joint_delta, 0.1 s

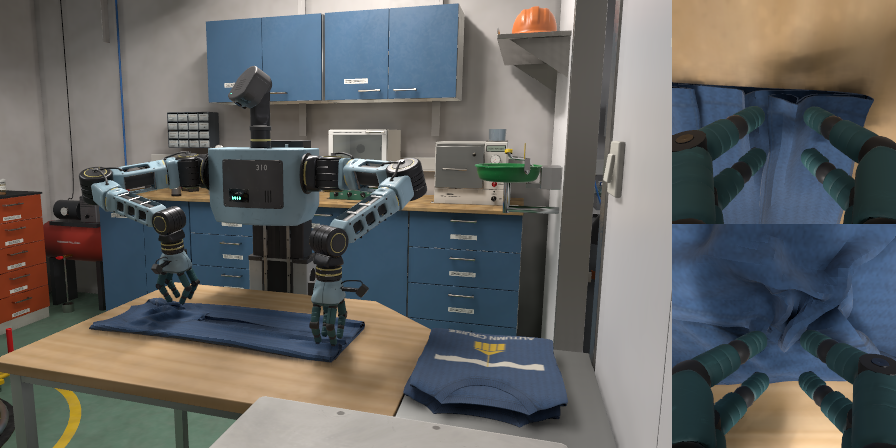R joints 82 48 -105 126 -99 78 -10, 314 -136 47, -14 0 -99, -2 -100 0, 23, tips 19 -20 131, 19 20 131, -19 20 131, -19 -20 131. L joints 96 66 -118 99 -92 67 32, 457 349 38, 0 0 -100, 100 -2 0, 28, tips 19 22 131, 19 -22 131, -19 -22 131, -19 22 131. Torso joints 711. Base. Camera 1624 729 493, -94 -29 -16, -30 95 0

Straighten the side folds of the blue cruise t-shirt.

R479490494471528495476501t500500500i500500500m500500500r500500500 L486485493483498478500499t500500500i500500500m500500500r500500500 B500500500
